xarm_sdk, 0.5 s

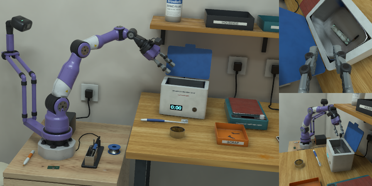R 448 -148 933, 55 -56 -62, -82 -21 -54, 27. Camera -882 -1483 1432, 63 71 -31, 76 -64 6
arm.set_servo_cartesian([447.6, -147.7, 933.2, -139.1, -34.9, -101.8])
arm.set_gripper_position(280)

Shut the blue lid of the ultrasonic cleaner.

arm.set_servo_cartesian([482.3, -73.0, 951.8, -125.0, -15.9, -118.0])
